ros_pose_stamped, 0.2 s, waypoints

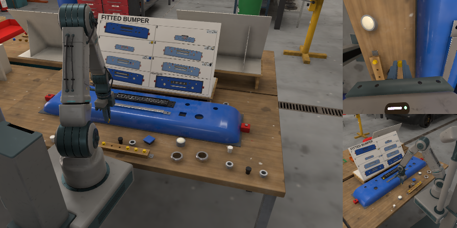R 429 170 94, 0 -1 -100, 99 16 0, 12. Base. Camera -457 -559 890, 75 33 -57, 41 -91 0
pose: {position: {x: 0.4290, y: 0.1701, z: 0.0942}, orientation: {x: 0.649, y: 0.761, z: -0.003, w: 0.001}}
gripper: {position: 0.0124}
base: {forward: 0.0000, left: 0.0000, turn_left: 0.000}

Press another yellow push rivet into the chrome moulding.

pose: {position: {x: 0.4725, y: 0.2041, z: 0.1066}, orientation: {x: 0.649, y: 0.761, z: -0.001, w: 0.001}}
gripper: {position: 0.0000}
